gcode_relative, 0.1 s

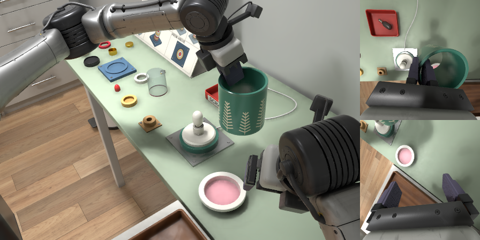R 470 -93 205, 23 43 -88, 70 -70 -16, 94. L 590 171 219, 34 -5 -94, -16 -99 0, 11. Base. Camera 184 -305 635, 37 66 -65, 83 -55 -9

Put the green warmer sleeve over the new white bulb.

T2 G91 G1 X-9.9 Y21.1 Z-0.3 A0.3 B-0.2 C1.2 S0.0
